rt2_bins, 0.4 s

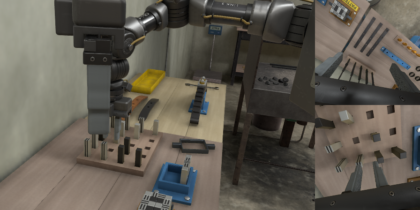R 587 -329 109, -1 1 -100, -93 38 1, 26. L 614 155 406, 0 0 -100, 0 100 0, 110. Base. Camera 608 494 537, -17 -91 -36, -98 16 8

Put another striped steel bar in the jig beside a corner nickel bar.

0 140 124 113 128 128 128 195 128 128 128 128 128 128 0 128 128 128
